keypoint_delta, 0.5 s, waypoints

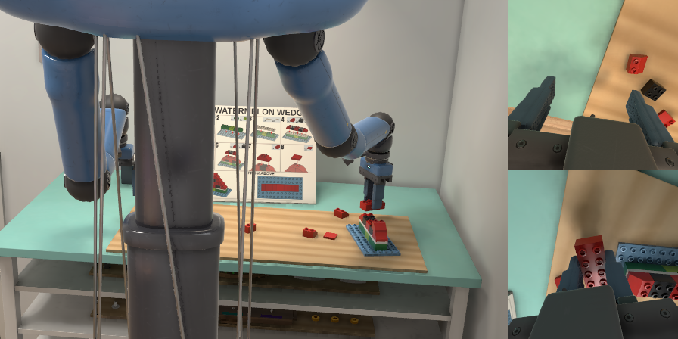R 363 698 1880, 0 100 1, 40 1 -91, 30. L -346 654 1784, 0 100 0, 100 0 5, 94. Base. Camera 767, 1 31 95, 100 -4 0

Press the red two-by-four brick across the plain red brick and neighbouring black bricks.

R494450447501499464492499532 L500500500500499500500499501 B500500500
